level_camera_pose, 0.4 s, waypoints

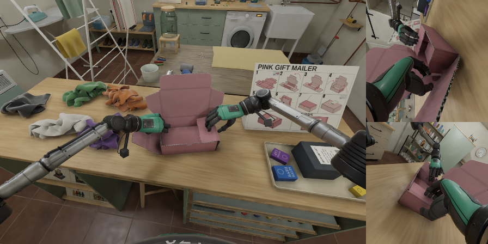R 136 503 423, -39 92 -2, -91 -39 -10, 37, tips 14 20 124, 21 72 125, 4 73 125, -13 74 122, -28 75 109. L -101 525 437, 10 83 55, -99 15 -3, 23, tips 15 -28 124, 24 -66 125, 6 -65 126, -10 -40 66, -21 -39 60. Base. Head 0 46. Camera 572, 0 73 68, 100 0 0
R534626356461592498409461490037t500500500i500500500m500500500r500500500l500500500 L475631359510583555401515497023t500500500i500500500m500500500r500500500l500500500 B500500500 E500500

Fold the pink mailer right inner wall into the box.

R535627356462593497408462490022i500501500m500491498 L475622359508588547401512494023i500501500l500500499 E501500
